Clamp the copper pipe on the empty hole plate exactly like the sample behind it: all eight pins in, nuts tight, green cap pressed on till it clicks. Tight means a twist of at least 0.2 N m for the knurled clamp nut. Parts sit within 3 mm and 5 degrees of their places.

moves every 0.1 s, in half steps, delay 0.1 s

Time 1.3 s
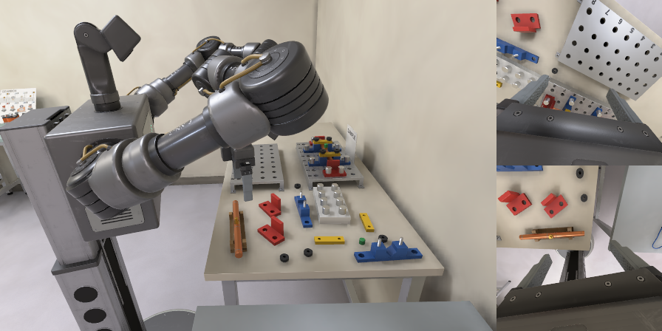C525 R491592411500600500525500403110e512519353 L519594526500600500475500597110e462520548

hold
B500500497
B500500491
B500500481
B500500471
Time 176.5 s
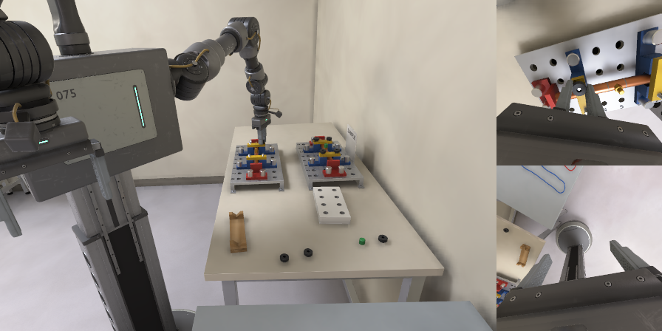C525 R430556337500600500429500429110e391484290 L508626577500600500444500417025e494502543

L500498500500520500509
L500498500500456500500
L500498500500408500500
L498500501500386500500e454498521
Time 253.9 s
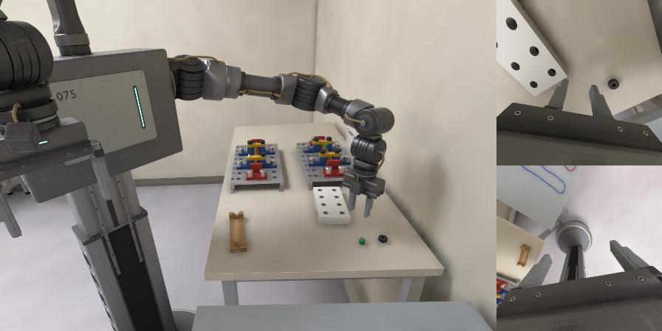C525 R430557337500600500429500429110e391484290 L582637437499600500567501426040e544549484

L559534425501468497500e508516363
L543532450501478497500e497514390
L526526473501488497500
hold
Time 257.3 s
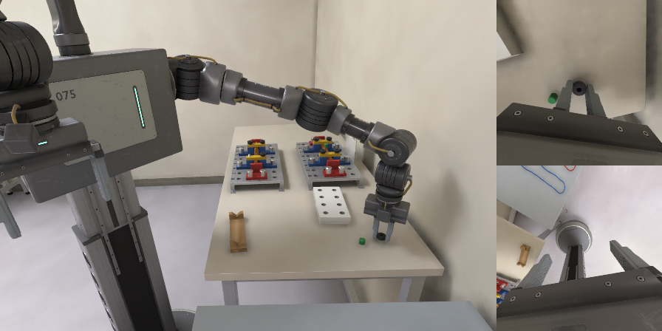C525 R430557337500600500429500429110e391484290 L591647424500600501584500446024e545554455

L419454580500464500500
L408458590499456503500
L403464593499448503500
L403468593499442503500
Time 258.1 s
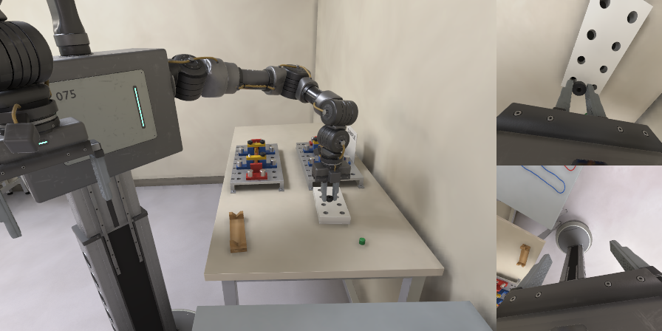C525 R430557337500600500429500429110e391485290 L560633455501600500600499507024e534542510

L405478603499408503500
L407480602498408501500
L408478604498408501500
L411478605498410501500e418410561
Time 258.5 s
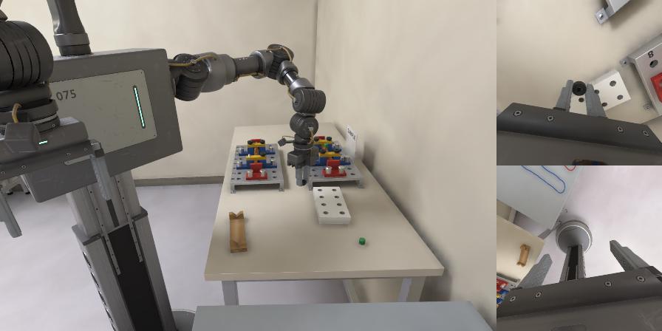C525 R430557337500600500429500429110e391484290 L539628479501600500572499569024e522526528

L410480607499412503500e414408555
L413482608498418501500e410414545
L415480611500426500500e408418535
L417482610500432500500e403430531
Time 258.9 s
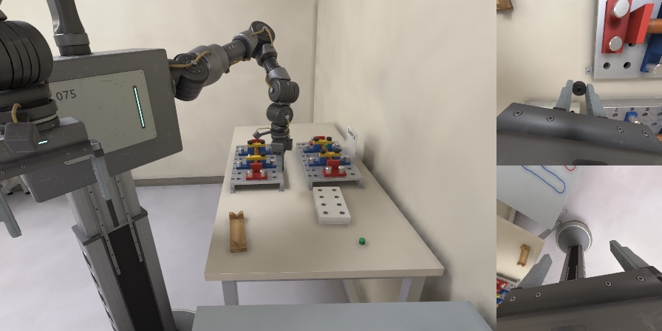C525 R430556337500600500429500429110e391484290 L523624497500600500526500596024e505508539

L417484610498442501500e399440528
L418486612498448501500e397450525
L423490608500458500500e405464520
L433496597500466500500e418478514
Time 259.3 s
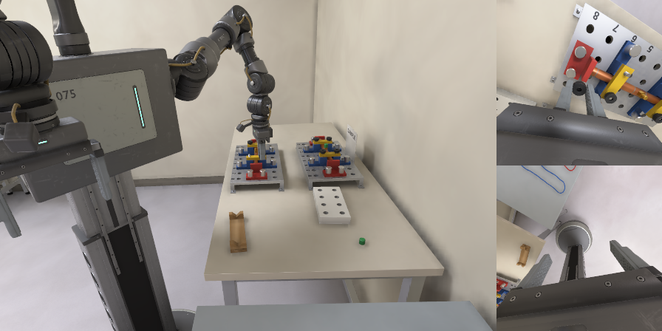C525 R430556337500600500429500429110e391484290 L504620523500600499477501597024e484495545

L449506575500474500500e441494513
L465512549501482502500e463506510
L485510524e487508506
L496504508e497504502
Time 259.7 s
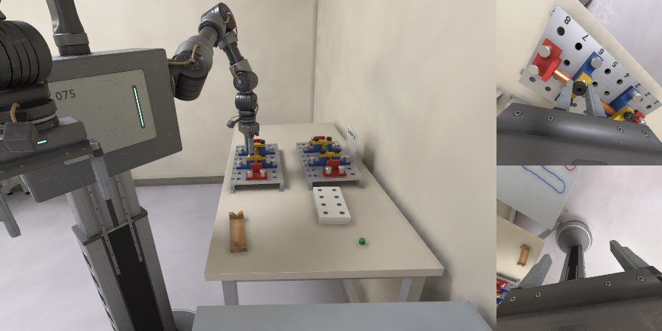C525 R430556337500600500429500429110e391484290 L493621538501600499459501591024e471493548

Le500500500
L500500500
hold
L500502500
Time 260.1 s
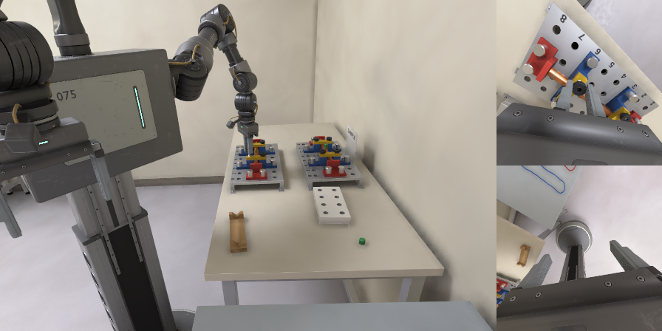C525 R430557337500600500429500429110e391485290 L492622540500600500457500590024e471494548

L500506500
L502510499
L502512499
L500512500
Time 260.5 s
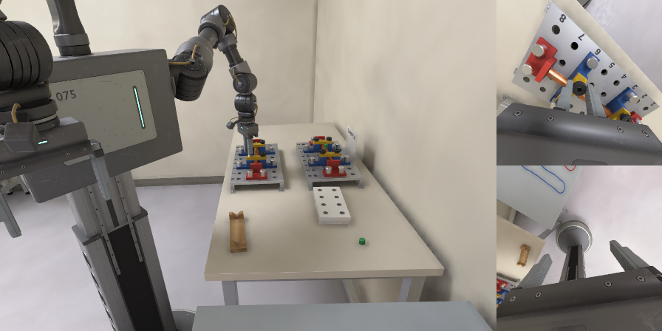C525 R430556337500600500429500429110e391485290 L492623540500600500457500590024e471495548

L500512500
L500510500
L500506500
hold
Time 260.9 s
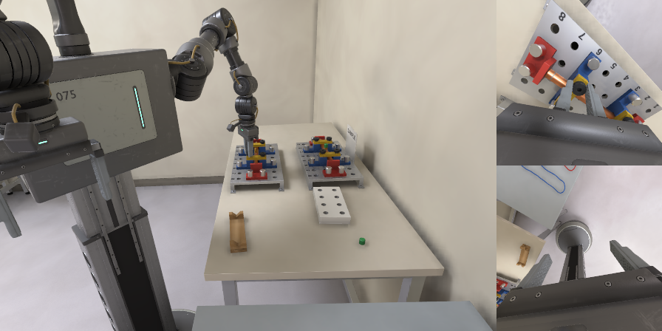C525 R430557337500600500429500429110e391485290 L492625540500600500457500590024e472497549

L500500500
hold
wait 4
L500500500500538500500
L500500500500578500500
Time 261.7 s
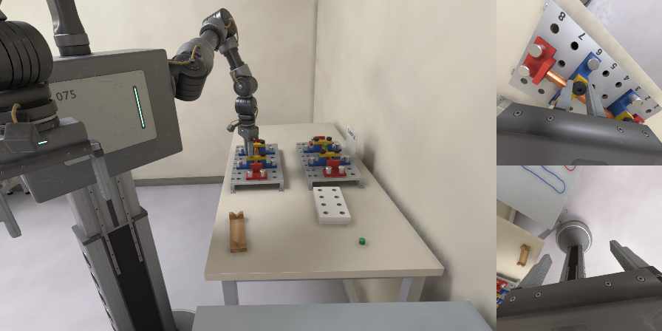C525 R430557337500600500429500429110e391485290 L492625540500600500459500591024e472497549

L500500500500608500500
L500500500500620500500
L500500500500626500500
L499500498500626500500e511496495
